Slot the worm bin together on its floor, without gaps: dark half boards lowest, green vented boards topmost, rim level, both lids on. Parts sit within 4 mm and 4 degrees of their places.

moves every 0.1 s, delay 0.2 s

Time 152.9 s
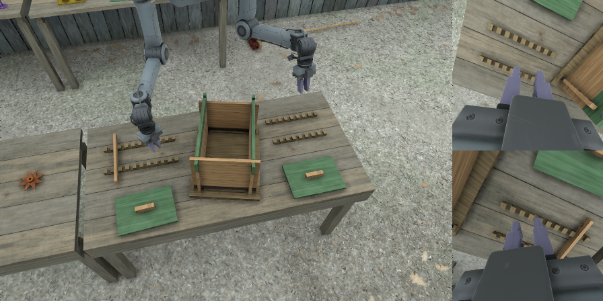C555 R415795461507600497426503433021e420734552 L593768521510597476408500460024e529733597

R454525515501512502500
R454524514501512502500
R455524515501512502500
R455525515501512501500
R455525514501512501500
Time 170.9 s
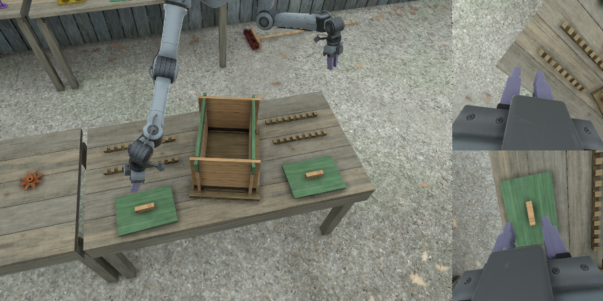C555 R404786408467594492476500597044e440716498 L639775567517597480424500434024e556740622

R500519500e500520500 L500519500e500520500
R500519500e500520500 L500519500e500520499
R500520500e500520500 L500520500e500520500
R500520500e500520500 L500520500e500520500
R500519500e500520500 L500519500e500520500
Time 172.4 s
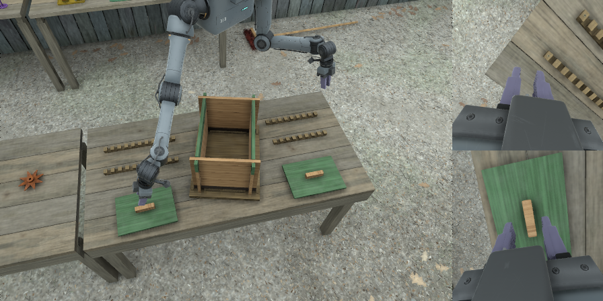C555 R404819408467594492476500597044e440749498 L639808567517597480424500434024e556773621

R500520500e500520500 L500520500e500520500
R500518500e499520500 L500518500e500520498
R500514500e498521501 L500515500e499519496
R500510500e498517501 L500510500e499515496
R500506500e499508500 L500506500e499508498
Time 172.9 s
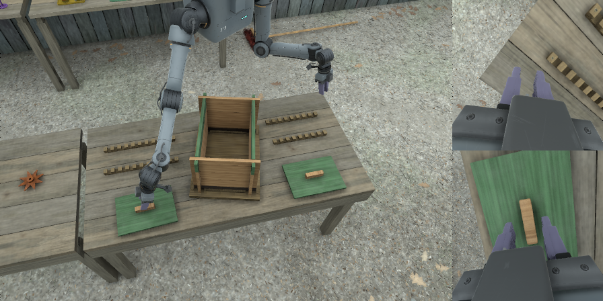C555 R404829408467594492476500597044e440760499 L639818567517597480424500434024e556783621

L500502500
hold
hold
hold
hold
R501509500
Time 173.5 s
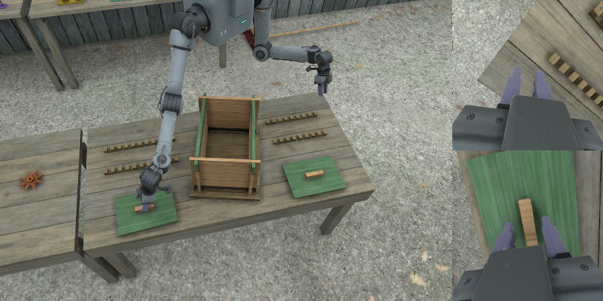C555 R404831408467594492476500597044e440762499 L639820567517597480424500434024e556785620

R501517500
R501520501
R500517500
R500510500
R500503500
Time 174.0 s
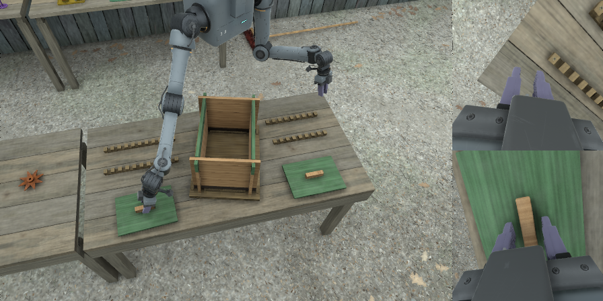C555 R405839408467594492476500597044e441760496 L639820567517597480424500434024e556785620

hold
R500500500500500500460
R500500500500500500460
R500500500500500500460
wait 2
R500500500500500500464
hold
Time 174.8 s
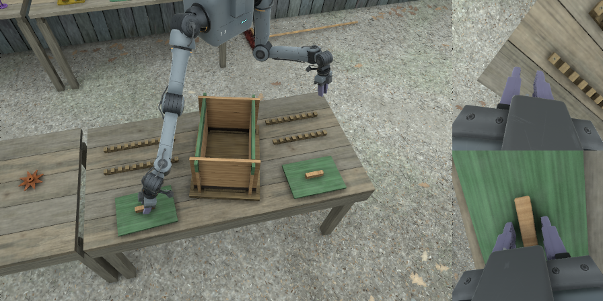C555 R405840408467594492476500597029e441760496 L639820567517597480424500434024e556785620

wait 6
R499500500
hold
hold
R499499500 L500499500
R499494500e499494500 L500494500e500494500
R499487500e500486499 L500487499e500487500
R499479498e500481499 L500481499e500481500
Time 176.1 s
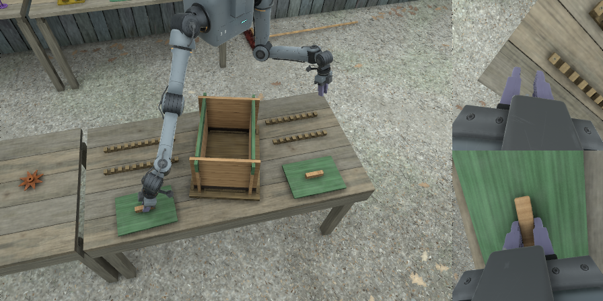C555 R404839409467594492476500597021e441760496 L639819567517597480424500435024e556785620

R500474498e499482502 L500477499e499479498
R500472499e499482503 L499476500e499479497
R500475500e499482502 L499477500e500479498
R500478500e500480501 L500479500e500479499
R500479499e500479500 L500480499e500479500
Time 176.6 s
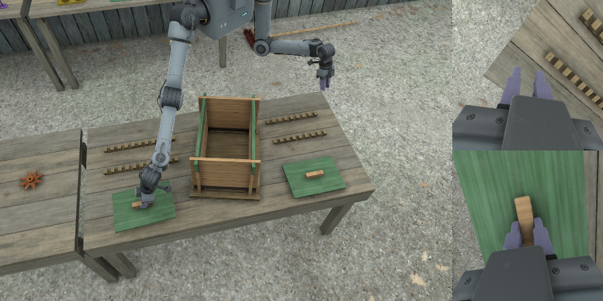C555 R404826409467594492476500597021e441749497 L639807567517597480425500434024e555774619

R500479499e500480500 L500480499e500480501
R500478499e500481501 L500480499e500480501
R500479500e500480501 L500481500e500480500
R500480500e500479500 L500482500e500480501
R500480499e500479500 L500481500e500480501
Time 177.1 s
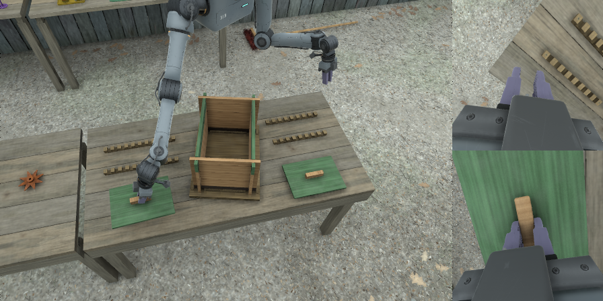C555 R404815408467594492476500597021e441738497 L639795567517597480424500434024e555762619

R499478499e500480500 L499480500e500480500
R499478499e500480500 L499480499e500480500
R500480500e500480500 L500481499e500480501
R500485500e501478498 L500486500e501481505
R500491500e501484497 L500493500e501487505
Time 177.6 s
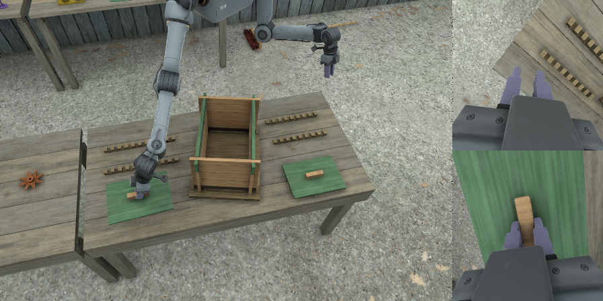C555 R404804408467594492476500597021e441727497 L639784567517597480424500434024e555751619

R500496499e501494498
Re500501500
hold
hold
hold
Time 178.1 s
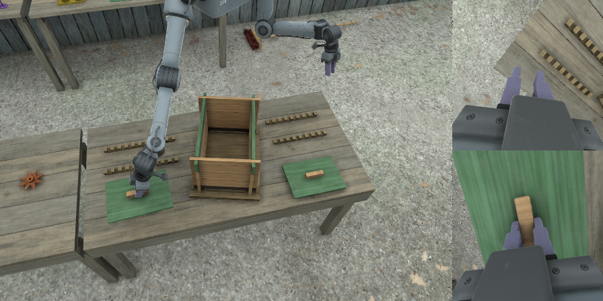C555 R404802409467594492476500597021e441723496 L639783567517597480424500434024e556748620

R493495508500502500500
R486491518500505500500
R478488531500508500500
R473485538500510500500
R469482541500511501500
R468481541500511501500
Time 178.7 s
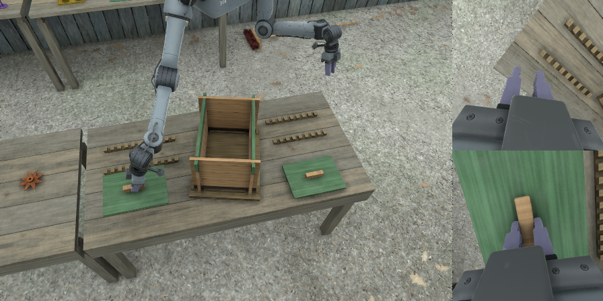C555 R398798418467594495485500599021e436732508 L639783567517597480424500434024e556748620

R468482542500511500500
R468483542500512500500
R469483542501512501500
R469482542501511501500
R468482542500511500500
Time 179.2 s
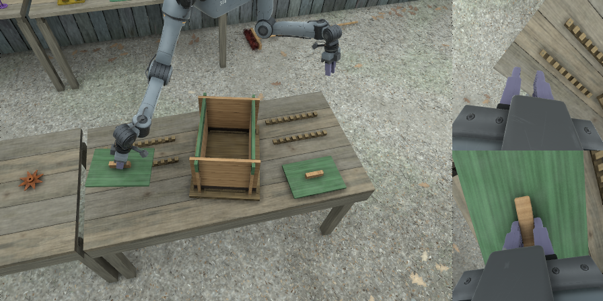C555 R381789442466594502506500600021e425737526 L639783567517597480424500434024e556748620

R468482542500511500500
R469483542501512500500
R469482542501512500500
R468482542500511501500
R468483543500511501500
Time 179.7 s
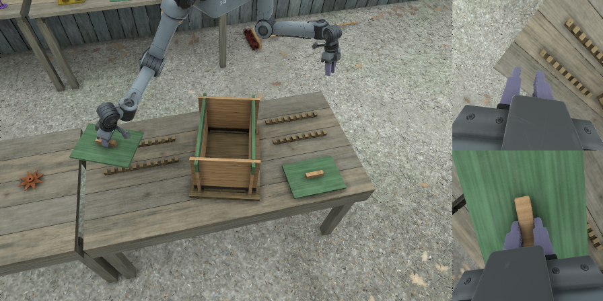C555 R365780466468594509527500596021e415737541 L639783567517597480424500434024e556748620

R469483542501512500500
R469482541500512500500
R470482540500511500500
R472484539501510500500
R477487530501508501500
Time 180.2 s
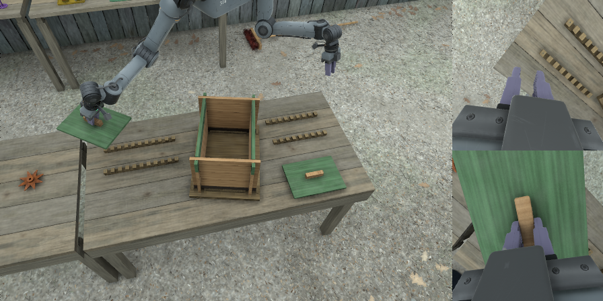C555 R348770489470594516547500588021e409734554 L639783567517597480424500434024e556748620

R484490520500505501500
R493495510500503500500
R498498503
hold
hold
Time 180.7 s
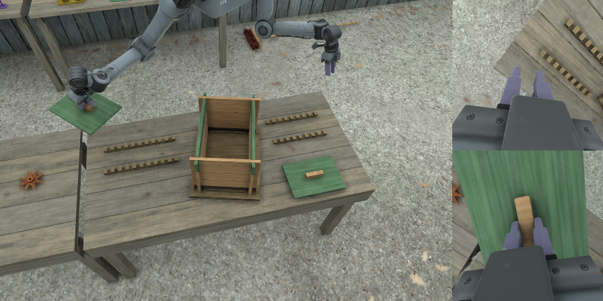C555 R340766502472594519557500582021e406732558 L639783567517597480424500434024e556748620

hold
B504504504
B510510512
B517518522
B524526530
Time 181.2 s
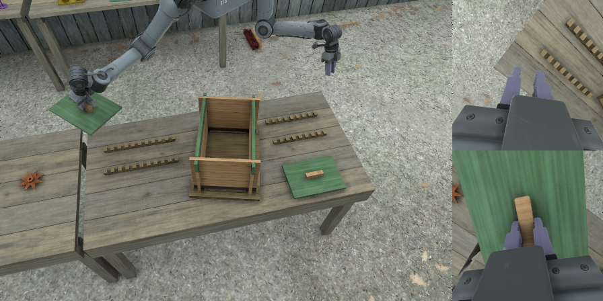C555 R343765499472594519556500583021e410732556 L641783569517597481425500433024e558748621

B530533537
B535539543
L501499500 B539544548
B541547552
B543549555
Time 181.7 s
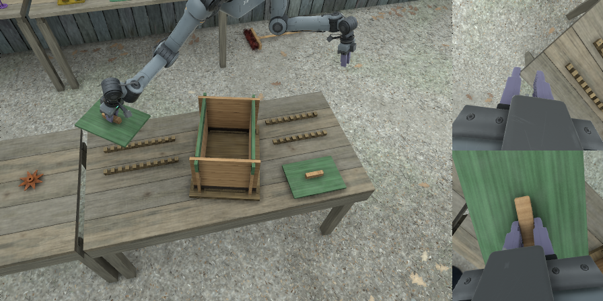C555 R386766478469594515543500590021e443732544 L671783591520597483436500423024e580748630

B543550556
B543550555
B542548553
B539544550
B535540545
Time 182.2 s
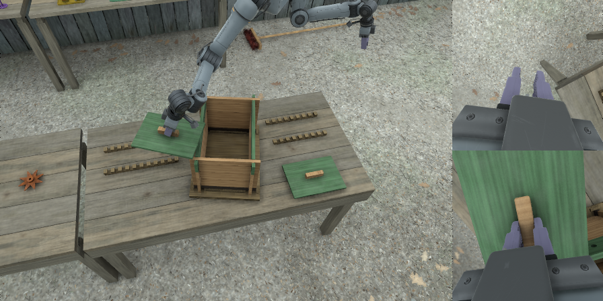C555 R451766459467594508523500597021e493732536 L706782629523597488454500411024e609748648

B531535539
B526528532
B519521524
B513514516
B506506507
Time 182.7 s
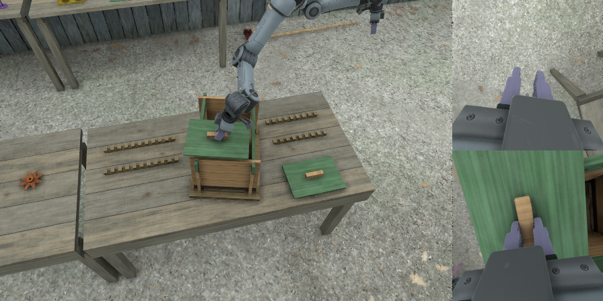C555 R496766455466594503509500600021e526732536 L725782658525596491466500406024e625748664

hold
hold
hold
hold
hold
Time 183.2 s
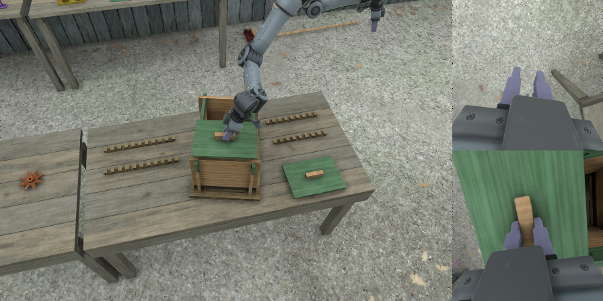C555 R499766454466594503508500600021e529732536 L725783661525597492467500405024e627748665

hold
R500505497
R501512495
R502514496
R501512499
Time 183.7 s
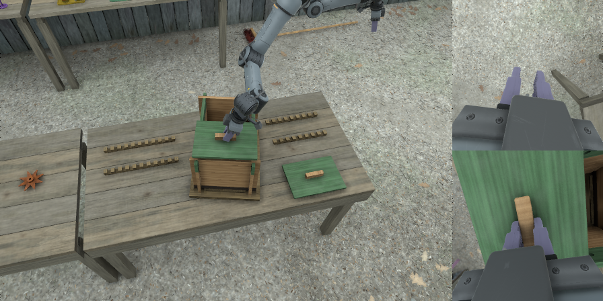C555 R499769453466594503508500600021e531733535 L725783661525597492468500405024e627748665

hold
R500501500
hold
hold
R499500500500500500522
hold
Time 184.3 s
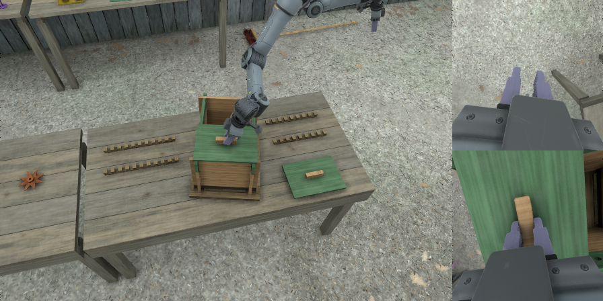C555 R500772453466594503508500600021e532734535 L725783661525597492468500405024e627748665

R500500500
hold
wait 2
R500498500
R500489500
R500479499
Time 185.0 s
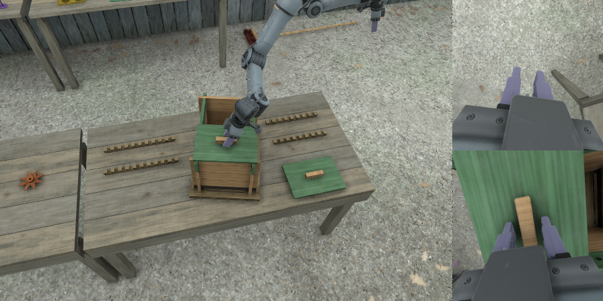C555 R500772453466594503508500600043e532734535 L725783661525597492468500405024e627748665

R503472497
R509471494500499499500
R521481486500498498500
R533494479500498497500
R541505475501497496500
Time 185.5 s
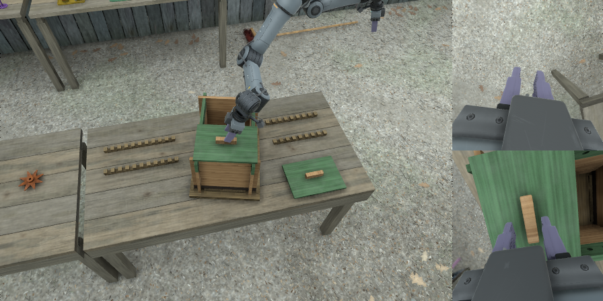C555 R502760451467594502507500600043e528729532 L725783661525597492468500405024e627748665

R543511475501497495500
R545514477500497495500
R547515479500496495500
R547518484500496495500
R546521488500497496500
